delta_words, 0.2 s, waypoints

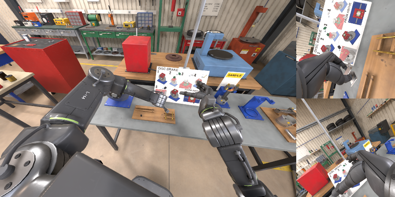R 177 265 317, -51 23 83, 84 -9 54, 81, tips 13 -10 103, 18 89 104, 3 90 105, -11 90 102, -24 88 86. L 58 541 481, -35 90 27, -52 5 -85, 5, tips 12 -27 105, 13 -53 106, 6 -37 57, -8 -35 51, -18 -34 46. Base. Camera 1458, 0 72 69, 100 0 0

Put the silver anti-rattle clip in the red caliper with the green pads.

R right 0 tipaway 0 L left 36 up 59 away 12 cw 12 close 5t500492498i501507498m500500500r500500500l500500500 B500500500
